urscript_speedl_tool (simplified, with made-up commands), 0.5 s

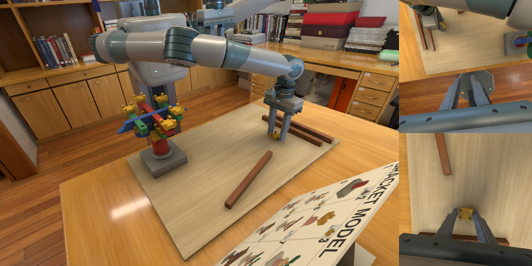R 271 452 627, 0 100 0, -51 0 86, 46. L 51 187 778, 0 100 0, -83 0 -56, 30. Base. Camera 1223, -4 56 83, 100 7 0

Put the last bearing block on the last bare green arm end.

right: speedl(in_tool([0.002, 0.000, 0.005, 0.00, 0.01, 0.02]), a=5)
right: rq_move(200)
left: speedl(in_tool([0.000, 0.000, 0.000, 0.00, 0.00, 0.00]), a=5)
left: rq_move(196)
set_base([0.000, 0.000, 0.000])
